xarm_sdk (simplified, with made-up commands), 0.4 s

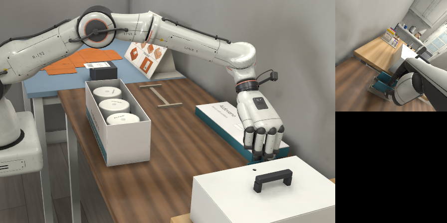R 759 -370 90, 0 -4 -100, -4 -100 4, 3, tips 22 49 176, 23 83 178, 8 62 106, -14 58 94, -30 55 85. Base. Camera 116 -1153 655, 37 84 -41, 92 -38 5
arm.set_servo_cartesian([759.4, -370.2, 89.9, 177.9, 0.0, -2.5])
arm.set_gripper_position(16)
arm.move_thumb(21.6, 48.7, 176.4)
arm.move_index(22.7, 83.4, 178.0)
arm.move_middle(8.3, 61.9, 105.6)
arm.move_ring(-14.1, 57.6, 93.8)
arm.move_little(-29.8, 55.3, 84.6)
base.move(0.0, 0.0, 0.0)

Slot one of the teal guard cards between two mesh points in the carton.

arm.set_servo_cartesian([759.5, -370.3, 83.7, 177.9, -0.1, -2.5])
arm.set_gripper_position(5)
arm.move_thumb(21.6, 50.7, 176.4)
arm.move_index(22.7, 81.4, 178.0)
arm.move_middle(8.1, 61.6, 105.3)
arm.move_ring(-14.4, 57.3, 93.5)
arm.move_little(-30.0, 55.4, 84.3)
base.move(0.1, 0.1, 0.0)
